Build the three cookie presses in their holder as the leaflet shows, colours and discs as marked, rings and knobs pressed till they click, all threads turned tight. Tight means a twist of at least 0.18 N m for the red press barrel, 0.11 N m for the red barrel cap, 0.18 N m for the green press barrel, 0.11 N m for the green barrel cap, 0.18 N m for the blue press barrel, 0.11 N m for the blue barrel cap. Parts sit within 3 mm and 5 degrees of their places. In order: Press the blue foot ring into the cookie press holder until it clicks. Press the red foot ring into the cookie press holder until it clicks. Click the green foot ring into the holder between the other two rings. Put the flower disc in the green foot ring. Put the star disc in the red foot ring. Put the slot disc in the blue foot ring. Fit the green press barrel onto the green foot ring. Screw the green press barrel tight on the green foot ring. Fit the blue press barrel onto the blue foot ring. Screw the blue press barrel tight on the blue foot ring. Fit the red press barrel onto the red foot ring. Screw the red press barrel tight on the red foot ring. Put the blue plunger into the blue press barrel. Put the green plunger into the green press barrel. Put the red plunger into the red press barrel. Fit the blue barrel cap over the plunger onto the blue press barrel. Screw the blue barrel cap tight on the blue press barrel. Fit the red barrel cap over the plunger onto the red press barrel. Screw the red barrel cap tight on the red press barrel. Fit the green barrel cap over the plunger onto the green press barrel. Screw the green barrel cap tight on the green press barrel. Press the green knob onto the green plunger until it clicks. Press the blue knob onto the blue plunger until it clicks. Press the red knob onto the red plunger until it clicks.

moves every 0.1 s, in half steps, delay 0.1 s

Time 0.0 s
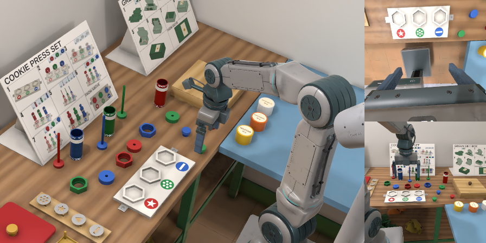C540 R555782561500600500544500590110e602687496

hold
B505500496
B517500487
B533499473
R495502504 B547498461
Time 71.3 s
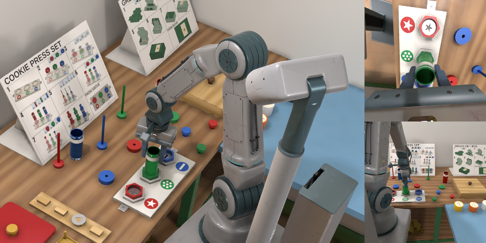C540 R521818574500600500412500547043e560691536

R500504500500604500500
R500504500500604500500
R500504500500602500500
R500506500500602500500
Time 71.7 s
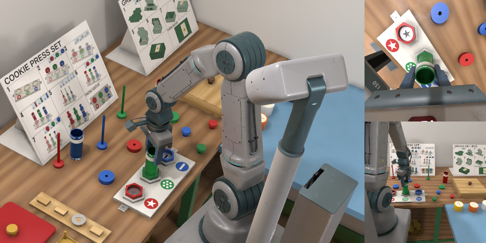C540 R521818573500600499464501593043e559691535

R500506500500604500500
R500504500500604500500
R499504502500604500500
R500504500500604500500
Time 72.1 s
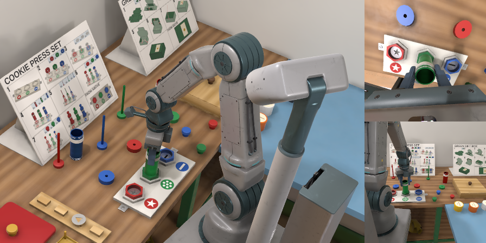C540 R521818573500600499526501597043e558691534

R500506500500604500500
R500506500500602500500
R500504500500602500500
R500504500501604498500
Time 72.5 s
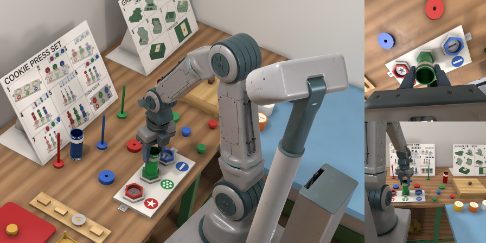C540 R521818573500600499587500549043e556691532

R500504500500604500500
R502506501500604500500
R500506500500604500500
R500504500500604500500
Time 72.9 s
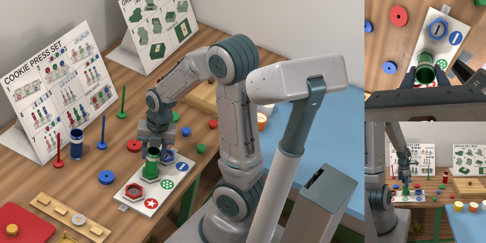C540 R521818574500600499598500479043e554691531

R500504500500602500500
R502506501500602500500
R502506501500604500500
R500506500501604498500
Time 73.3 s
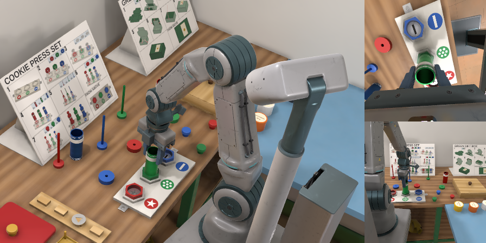C540 R521819573500600499560500420043e553691529

R500506500501604498500
R502504501500602500500
R502504501500578500500
R500504500500540500500
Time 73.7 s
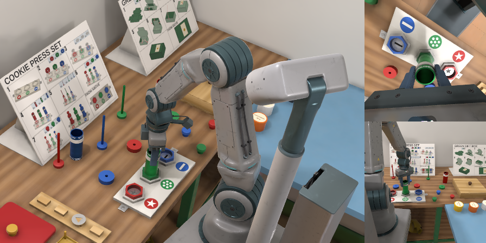C540 R521819573500600499502499400043e551691528

hold
hold
R502504501500502500510
hold
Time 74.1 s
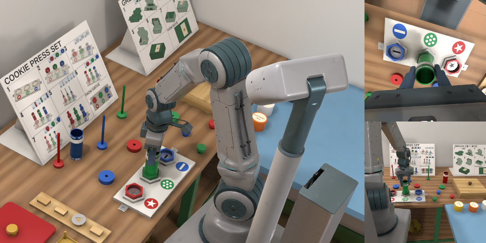C540 R521819573500600500484500401043e550692527

hold
hold
R500500500500496500500
R499498502501484498500
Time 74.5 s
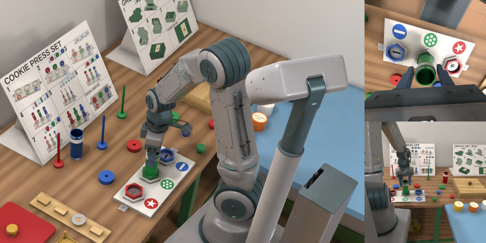C540 R521819574500600499484500401053e550692528

R499494502501466498500
R500496500500438500500
R500498500500414500500
R500500500500404500500
